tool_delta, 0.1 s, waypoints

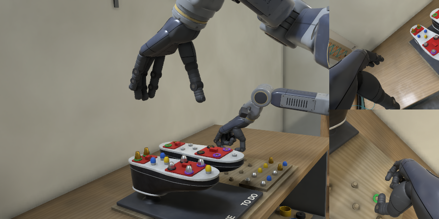R 206 411 1164, 0 100 0, -83 0 56, 19, tips 17 23 107, 17 71 108, 6 44 74, -10 41 66, -21 39 60. L 8 101 619, 0 100 0, 77 0 -64, 96, tips 15 12 123, 21 -106 124, 4 -106 125, -13 -107 122, -28 -104 102. Base. Camera 482, -1 20 98, 100 6 0

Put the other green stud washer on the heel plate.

R480491536500500497500t501501500i501500501m500500499l500500499 L499499500500500500500 B499500500
